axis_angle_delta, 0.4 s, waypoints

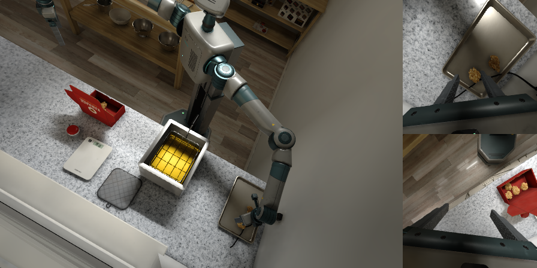R 704 -403 338, 0 -1 -100, 15 99 0, 128. L 234 897 100, 0 -2 -100, -98 21 -1, 65. Base. Camera 677 741 1214, -38 -30 -87, -85 49 20

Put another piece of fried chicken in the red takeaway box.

right position: 0.0 0.0 0.0
left position: -0.9 3.2 -2.7; rotation: 0.59 -0.06 0.81 1.9
base: 0.0 0.0 0.0
